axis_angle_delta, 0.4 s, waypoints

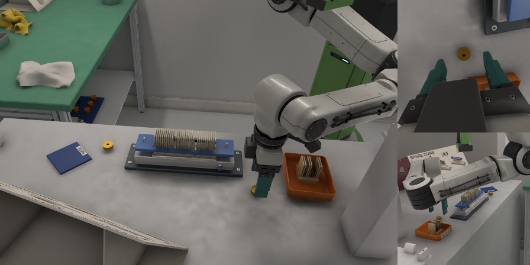R 639 314 51, 0 0 -100, -56 -83 0, 69. Base. Camera 1037 653 608, -42 -64 -65, -85 52 4

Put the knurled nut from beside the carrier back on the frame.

position: 0.0 0.0 -3.3; gripper: 4.0
